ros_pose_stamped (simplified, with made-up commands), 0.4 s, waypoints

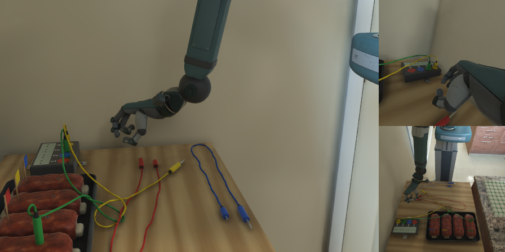R 647 -217 65, 50 15 -85, 62 -75 23, 8, tips 17 30 106, 18 64 108, 6 43 74. Base. Camera 583 795 444, -10 -94 -32, -99 11 0
pose: {position: {x: 0.6468, y: -0.2167, z: 0.0646}, orientation: {x: 0.896, y: 0.352, z: 0.270, w: 0.020}}
gripper: {position: 0.0083}
thumb: {thumb_x: 0.0175, thumb_y: 0.0302, thumb_z: 0.1063}
index: {index_x: 0.0178, index_y: 0.0639, index_z: 0.1081}
middle: {middle_x: 0.0058, middle_y: 0.0431, middle_z: 0.0743}
base: {forward: 0.0000, left: 0.0000, turn_left: 0.000}

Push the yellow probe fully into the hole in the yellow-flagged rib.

pose: {position: {x: 0.5993, y: -0.1870, z: 0.0536}, orientation: {x: 0.863, y: 0.494, z: 0.105, w: 0.032}}
gripper: {position: 0.0087}
thumb: {thumb_x: 0.0173, thumb_y: 0.0304, thumb_z: 0.1067}
index: {index_x: 0.0178, index_y: 0.0635, index_z: 0.1081}
middle: {middle_x: 0.0057, middle_y: 0.0433, middle_z: 0.0746}
